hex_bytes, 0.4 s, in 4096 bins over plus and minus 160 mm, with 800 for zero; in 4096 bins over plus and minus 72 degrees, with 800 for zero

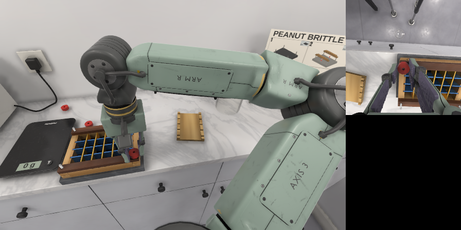R -105 363 253, 0 100 -1, -97 -1 -24, 25. Base. Head 9 43. Camera 449, 0 68 73, 100 0 0

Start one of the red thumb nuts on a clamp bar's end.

8058008027FB7F8D38FF0800800800800800
